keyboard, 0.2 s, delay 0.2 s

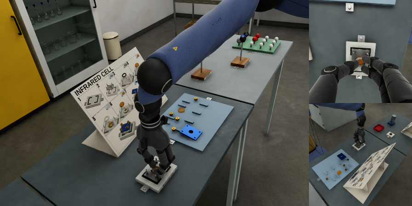R -58 640 560, -1 100 1, 81 2 -58, 6, tips 0 -15 176, 15 13 177, -15 13 177. Camera 684, -6 57 82, 100 10 0

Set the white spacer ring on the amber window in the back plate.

> a1 r3 z10
